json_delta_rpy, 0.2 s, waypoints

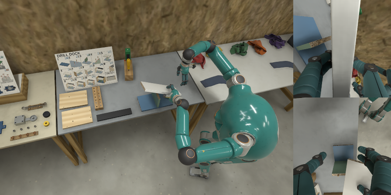R 469 -199 223, 0 -1 -100, -50 87 0, 79, tips 0 -49 145, 12 47 147, -12 47 146. L 547 -81 214, 47 -75 -47, -7 -56 83, 9, tips 0 14 145, 12 -12 146, -12 -12 145. Base. Camera 561 758 1235, 9 -58 -81, -97 -24 7

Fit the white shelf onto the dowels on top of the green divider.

{"right": {"position": {"x": 0.2, "y": 0.3, "z": -0.2}, "rotation": {"roll": -0.4, "pitch": 0.3, "yaw": 0.0}, "thumb": {"thumb_x": 0.0, "thumb_y": -0.1, "thumb_z": 0.0}, "index": {"index_x": 0.0, "index_y": 0.3, "index_z": 0.0}, "middle": {"middle_x": 0.0, "middle_y": 0.5, "middle_z": 0.0}}, "left": {"position": {"x": 10.0, "y": -20.5, "z": -3.4}, "rotation": {"roll": -10.7, "pitch": 0.4, "yaw": 1.7}, "grip": 0.00, "thumb": {"thumb_x": 0.0, "thumb_y": -37.4, "thumb_z": -24.3}, "index": {"index_x": 0.0, "index_y": 40.1, "index_z": -31.0}, "middle": {"middle_x": 0.0, "middle_y": 30.6, "middle_z": -17.0}}, "base": {"forward": 0.0, "left": 0.1, "turn_left": 0.0}}
